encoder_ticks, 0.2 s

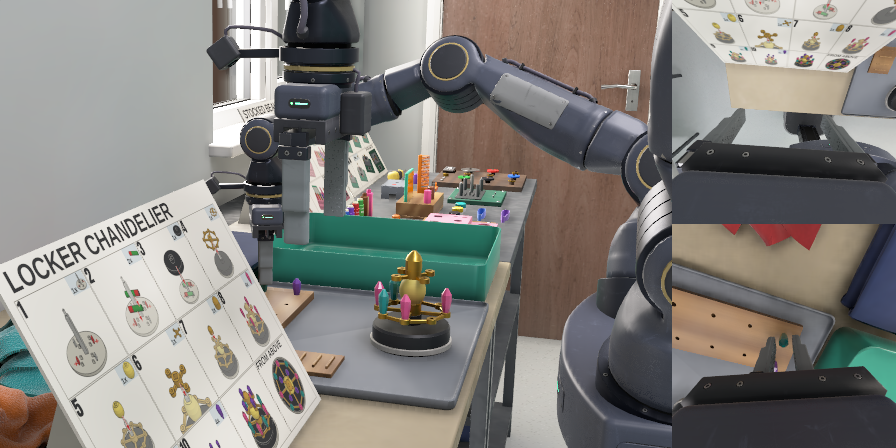R joints 11 65 8 45 -29 70 -21, 656 -296 46, 0 0 -100, 39 -92 0, 23. L joints -1 6 0 99 -21 76 7, 400 280 281, 0 0 -100, 0 -100 0, 110. Torso joints 513. Base. Camera 167 1071 461, 26 -94 -22, -96 -27 2
2175,2789,2137,2555,1721,2844,1807,23,2033,2119,2050,3176,1813,2913,2125,110,513,0,0,2048

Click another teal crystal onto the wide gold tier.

2176,2792,2136,2558,1721,2838,1807,23,2033,2119,2050,3176,1813,2913,2125,110,513,0,0,2048
